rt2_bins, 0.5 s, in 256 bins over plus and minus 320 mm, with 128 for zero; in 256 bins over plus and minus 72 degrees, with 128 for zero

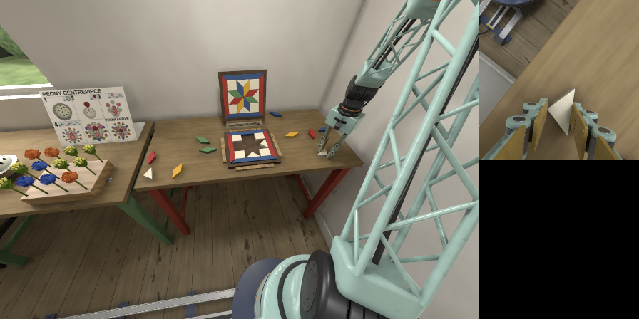R 605 -349 38, 0 0 -100, 86 51 0, 37. Base. Camera 58 199 652, 66 -9 -75, -13 -99 0

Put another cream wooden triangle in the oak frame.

0 131 138 144 129 128 134 255 128 128 128
